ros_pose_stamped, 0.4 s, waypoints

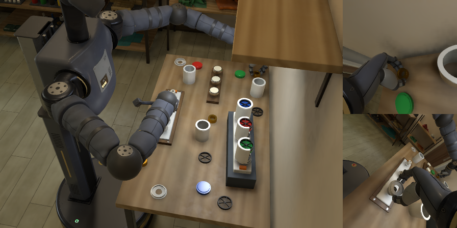R 348 -14 89, -1 1 -100, -18 98 1, 45, tips 15 16 125, 24 77 125, 6 76 125, -10 43 56, -22 42 51. L 704 448 19, 0 1 -100, -86 -50 0, 29, tips 15 -26 124, 24 -70 125, 6 -68 125, -10 -43 56, -22 -42 51. Base. Camera 572 -934 1075, -14 69 -71, 98 21 0
right_pose: {position: {x: 0.3484, y: -0.0141, z: 0.0891}, orientation: {x: 0.091, y: -0.996, z: -0.006, w: 0.003}}
right_gripper: {position: 0.0453}
right_thumb: {thumb_x: 0.0149, thumb_y: 0.0160, thumb_z: 0.1245}
right_index: {index_x: 0.0237, index_y: 0.0765, index_z: 0.1252}
right_middle: {middle_x: 0.0060, middle_y: 0.0760, middle_z: 0.1249}
right_ring: {ring_x: -0.0102, ring_y: 0.0428, ring_z: 0.0559}
right_little: {little_x: -0.0219, little_y: 0.0417, little_z: 0.0509}
left_pose: {position: {x: 0.7036, y: 0.4483, z: 0.0195}, orientation: {x: -0.867, y: 0.499, z: 0.004, w: 0.002}}
left_gripper: {position: 0.0286}
left_thumb: {thumb_x: 0.0145, thumb_y: -0.0256, thumb_z: 0.1238}
left_index: {index_x: 0.0236, index_y: -0.0701, index_z: 0.1253}
left_middle: {middle_x: 0.0062, middle_y: -0.0683, middle_z: 0.1245}
left_ring: {ring_x: -0.0099, ring_y: -0.0430, ring_z: 0.0559}
left_little: {little_x: -0.0219, little_y: -0.0421, little_z: 0.0507}
base: {forward: 0.0000, left: 0.0000, turn_left: 0.000}

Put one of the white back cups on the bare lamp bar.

right_pose: {position: {x: 0.3491, y: -0.0137, z: 0.0729}, orientation: {x: 0.091, y: -0.996, z: -0.006, w: 0.001}}
right_gripper: {position: 0.0307}
right_thumb: {thumb_x: 0.0159, thumb_y: 0.0314, thumb_z: 0.1219}
right_index: {index_x: 0.0229, index_y: 0.0684, index_z: 0.1236}
right_middle: {middle_x: 0.0060, middle_y: 0.0692, middle_z: 0.1231}
right_ring: {ring_x: -0.0104, ring_y: 0.0430, ring_z: 0.0556}
right_little: {little_x: -0.0214, little_y: 0.0415, little_z: 0.0515}
left_pose: {position: {x: 0.7037, y: 0.4483, z: 0.0189}, orientation: {x: -0.867, y: 0.499, z: 0.004, w: 0.001}}
left_gripper: {position: 0.0136}
left_thumb: {thumb_x: 0.0161, thumb_y: -0.0366, thumb_z: 0.1211}
left_index: {index_x: 0.0225, index_y: -0.0624, index_z: 0.1231}
left_middle: {middle_x: 0.0064, middle_y: -0.0641, middle_z: 0.1226}
left_ring: {ring_x: -0.0100, ring_y: -0.0432, ring_z: 0.0558}
left_little: {little_x: -0.0214, little_y: -0.0417, little_z: 0.0510}
base: {forward: -0.0001, left: 0.0000, turn_left: 0.000}
